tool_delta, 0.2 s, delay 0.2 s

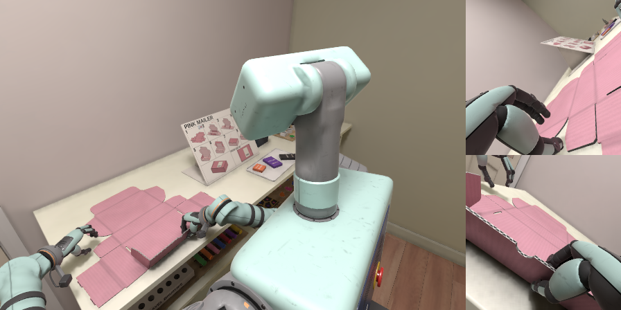R -157 614 565, -28 96 -5, -74 -18 65, 0, tips 13 35 103, 18 43 104, 5 46 104. L -448 588 511, 10 82 56, -13 57 -81, 31, tips 13 -17 104, 18 -61 105, 4 -61 105. Base. Camera 632, 0 47 88, 100 0 0

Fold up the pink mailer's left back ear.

R498499510501499500500t505533478i498479487m499490495 L498499502500500500501t501501500i500499500m500500501 B500500500
